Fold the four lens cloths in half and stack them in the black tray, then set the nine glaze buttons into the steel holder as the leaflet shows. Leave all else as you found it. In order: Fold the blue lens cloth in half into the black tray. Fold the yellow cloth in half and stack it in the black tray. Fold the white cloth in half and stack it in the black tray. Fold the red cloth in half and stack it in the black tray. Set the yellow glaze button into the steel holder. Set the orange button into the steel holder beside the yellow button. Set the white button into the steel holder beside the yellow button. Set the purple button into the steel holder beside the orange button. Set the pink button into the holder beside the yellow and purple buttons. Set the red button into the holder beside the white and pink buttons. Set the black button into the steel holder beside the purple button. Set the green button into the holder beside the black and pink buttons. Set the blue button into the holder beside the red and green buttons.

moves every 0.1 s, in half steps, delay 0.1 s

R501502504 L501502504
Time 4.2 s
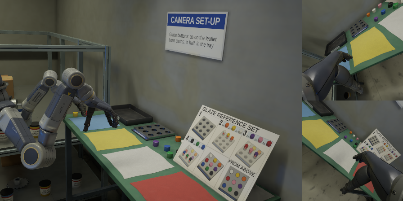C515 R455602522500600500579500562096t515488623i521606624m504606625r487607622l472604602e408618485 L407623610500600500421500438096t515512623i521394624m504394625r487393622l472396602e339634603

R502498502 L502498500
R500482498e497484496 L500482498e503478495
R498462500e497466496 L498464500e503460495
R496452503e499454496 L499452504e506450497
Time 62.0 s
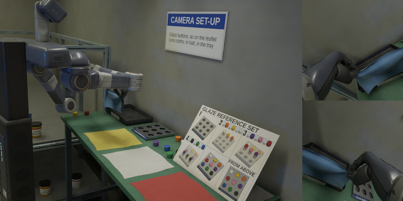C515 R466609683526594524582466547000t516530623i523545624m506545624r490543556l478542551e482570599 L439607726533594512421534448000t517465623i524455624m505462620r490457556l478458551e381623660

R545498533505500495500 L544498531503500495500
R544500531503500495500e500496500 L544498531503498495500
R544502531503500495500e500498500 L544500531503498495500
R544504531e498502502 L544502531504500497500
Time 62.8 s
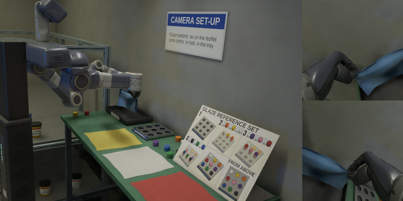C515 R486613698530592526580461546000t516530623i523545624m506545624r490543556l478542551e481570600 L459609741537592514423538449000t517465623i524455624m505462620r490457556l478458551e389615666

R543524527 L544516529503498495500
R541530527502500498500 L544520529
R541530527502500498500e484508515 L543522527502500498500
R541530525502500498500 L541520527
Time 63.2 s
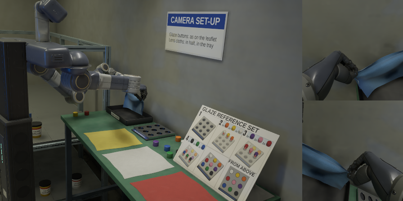C515 R496619705531591527580459545000t516530623i523545624m506545624r490543556l478542551e479573602 L470614748538591515424540449000t517465623i524455624m505462620r490457556l478458551e392610669

R536528522504500497500 L537520524502498498500
R527522515 L528516517502498498500
R518514509 L518510509
R509506503 L507502503
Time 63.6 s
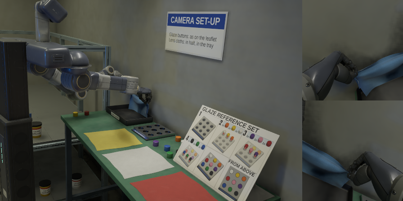C515 R503625709532590528579458544000t516530623i523545624m506545624r490543556l478542551e476576605 L476618752539591515424541449000t517465623i524455624m505462620r490457556l478458551e394606672

L500500498502500498500
hold
L500498498
hold
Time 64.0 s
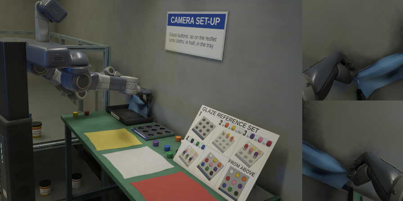C515 R503625709532590528579458544000t516530623i523545624m506545624r490543556l478542551e475576605 L477618752540590516425542450000t517465623i524455624m505462620r490457556l478458551e394606672

hold
hold
hold
hold
hold
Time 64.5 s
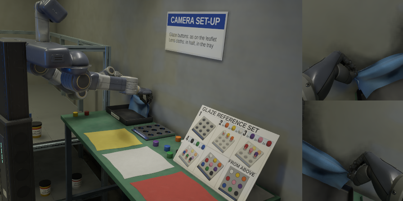C515 R503625709532590528579458544000t516530623i523545624m506545624r490543556l478542551e475576605 L477618753540590516425542450000t517465623i524455624m505462620r490457556l478458551e394606672

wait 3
R495502495 L495504495500500502500
R493508493498500500500 L490508492
R488516490498500502500 L486516490498500502500
R484520489499500504500 L483520487496500503500
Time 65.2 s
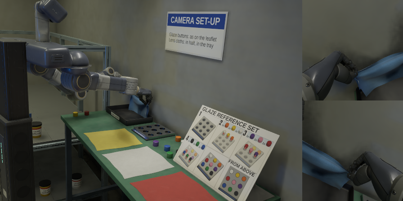C515 R502627709532591527579459545000t516530623i523545624m506545624r490543556l478542551e475577605 L475620751539591515424541449000t517465623i524455624m505462620r490457556l478458551e393608671

R481522487499500504500 L479526486497500505500
R479524486497500505500 L477526484497500507500
R479524484497498505500 L477528484497502507500
R478522482497498505500 L477526484497502507500
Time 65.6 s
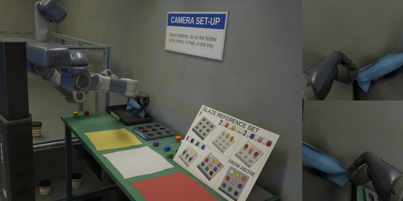C515 R497632706528592526580462546000t516530623i523545624m506545624r490543556l478542551e476580604 L470626749535593513422537449000t517465623i524455624m505463620r490457556l478458551e391612668

R478524482495500507500e500502500 L477528484497500507500
R477524484495500507500e498504500 L477526484497500505500
R475520484497500507500 L476528482495500505500
R474522482497500507500 L475528484495500507500
